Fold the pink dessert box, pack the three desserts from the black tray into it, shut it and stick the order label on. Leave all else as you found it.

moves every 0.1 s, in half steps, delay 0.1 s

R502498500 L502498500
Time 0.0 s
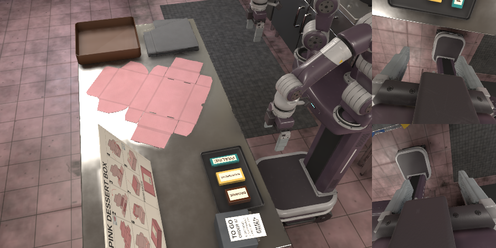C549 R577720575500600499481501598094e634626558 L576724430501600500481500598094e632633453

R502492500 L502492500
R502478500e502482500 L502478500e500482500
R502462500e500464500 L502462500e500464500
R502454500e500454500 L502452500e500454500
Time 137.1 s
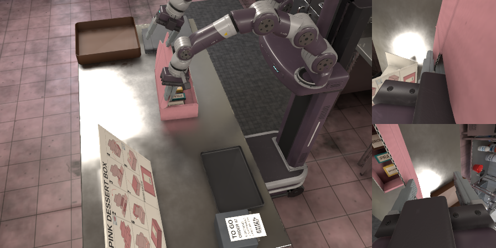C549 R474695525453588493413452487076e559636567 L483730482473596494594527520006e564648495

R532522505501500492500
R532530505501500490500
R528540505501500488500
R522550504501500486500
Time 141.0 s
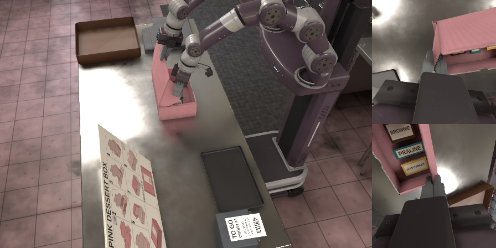C549 R478720530471595494406470483005e552643566 L491733492471596494511509599007e569643500

R501506508 L496496536530404501500
R503506508502504502500 L493494529526414503500
L496494522522432502500
R503506508 L499494514516452502500
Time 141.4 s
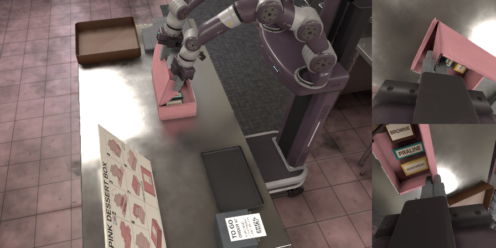C549 R478721530470595494406470483005e552643567 L490733500473596493441489580008e568644505

R506506505500504500500 L499492510510470501500
L501492506504488500495
R508506501500502500500 L510494497496516498495
R510506499 L517494488488542497495
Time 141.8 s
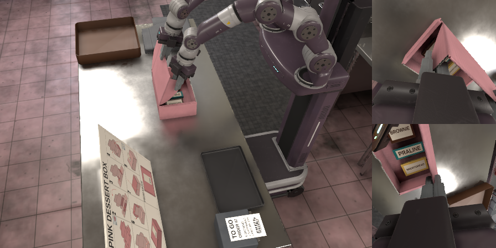C549 R478721531470595494406470482005e552642567 L490733501473596494433486572010e568643505

R508506501 L520496482486548497495
R504506504 L518496480488544497500
R501506506 L512496485492526497500
L507496493
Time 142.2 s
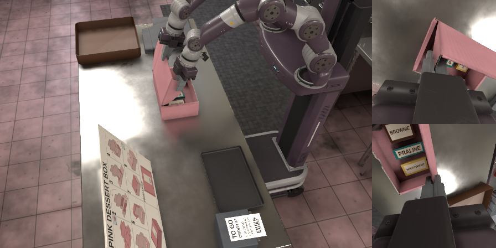C549 R479720530471595493407470481005e553642567 L494733498473596494461495592007e570642503

hold
hold
hold
hold
R499506508500504500513
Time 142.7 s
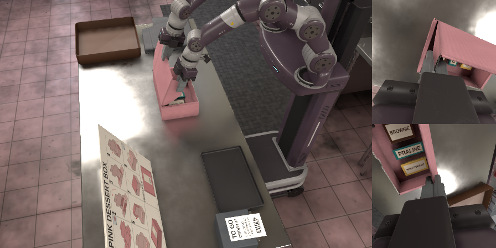C549 R479721530471595493407470481005e553642567 L494733498473596494463495593006e570642503

hold
hold
hold
R502498504500500504508
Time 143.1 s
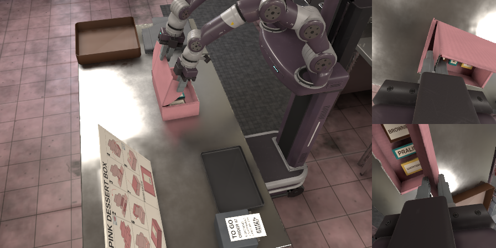C549 R479721531471595494406470482019e553642567 L494733498474596494462496592006e570642503

R499494506499496510500
R503484506499496512515
R514480505499498508500
R519470508499498506507
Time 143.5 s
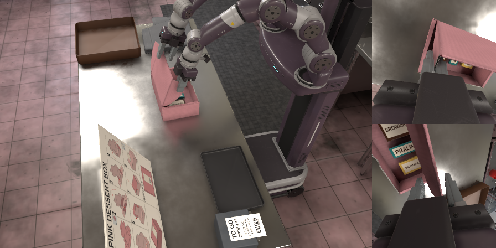C549 R480719532465593492409464481042e556638569 L494733498474596494461496592006e570642503

R519454514500500504500
R508452537 L500496502500500500500
R491466569500500496500 L500494502500500498500
R475482592501500490494 L498494502500500496500
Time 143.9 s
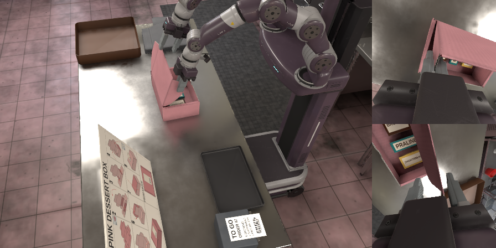C549 R481711540464593492409463480049e560633574 L494733497475597494462496592006e569642503

R468494597501502488500 L496494502502500496500
R469498589503502490500 L496496500502500496500
R477496570503500494500
R487496547502500496500
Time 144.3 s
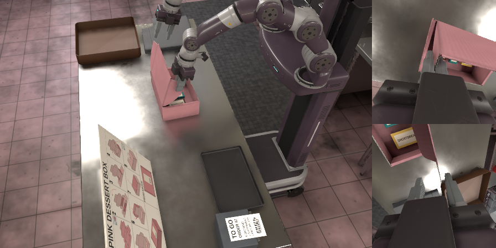C549 R474710556470595493407469481043e556634580 L493732498479598495462496592006e568643503

hold
R502498504500502500497
hold
R502500500500500500500
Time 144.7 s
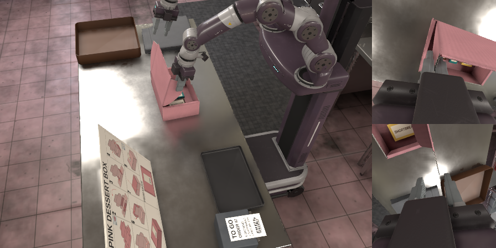C549 R473710560471596493406470481040e554635583 L493732497479598495462496592006e568643503

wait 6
L502498498
hold
hold
hold
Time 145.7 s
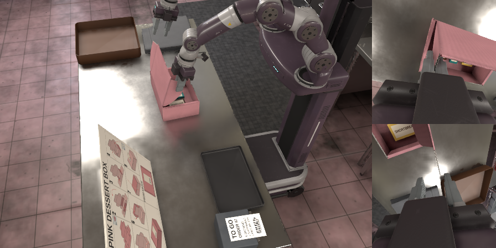C549 R473710560471596494406471481040e554635583 L493732497479598495462496592006e568643503

R483512488500494502500
R464530478500488502497
R464552482502490498500 L500500500
R473564489502496496500
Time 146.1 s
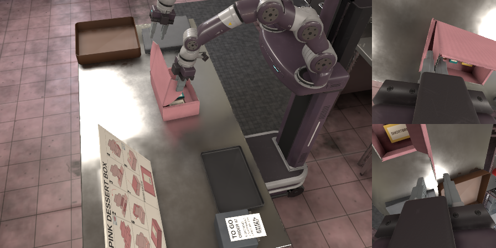C549 R467717557472596493407471475037e547641580 L493732497479598495462496592006e568643503

R482564494500498496500
R486556497500500496472
R492536499500500498500
R498516500500500500492
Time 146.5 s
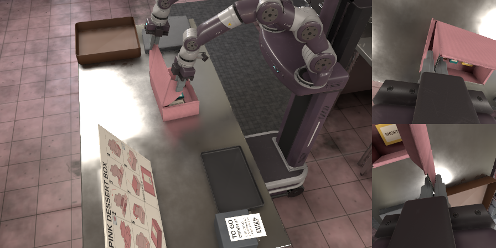C549 R464728556476597493407475475008e541649579 L493732497479598495462496592006e568643503

R500508500
hold
hold
R502508500500502500500
R508510501496518500500
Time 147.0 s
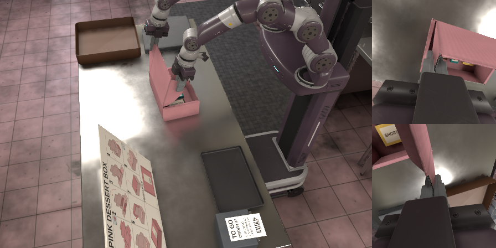C549 R464728556475597493407474475006e541650579 L493732497479598495462496592006e568643503

R518512502490538497500
R528514499484562494500
R537516496479582494500
R543516488475596491500
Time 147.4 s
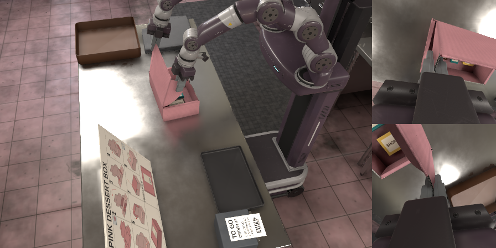C549 R467729557474596493403475502006e543647579 L493732497478597495462496592006e568643503

R544516480473602491500
R541514470473604491500
R536512465473602491500
R526510464475590493500
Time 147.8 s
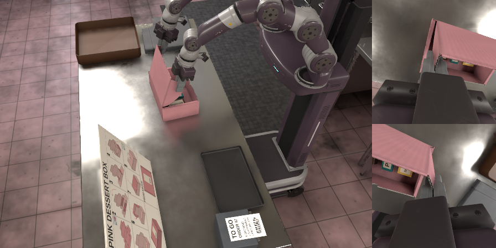C549 R475731552474596493437489577006e549643577 L493733497478597494461497592006e568643503

R517508468481574494500
R513508473484556494500
R508508481490536497500 L502496502500500500500
R499510488494516503500 L496500500499500506500
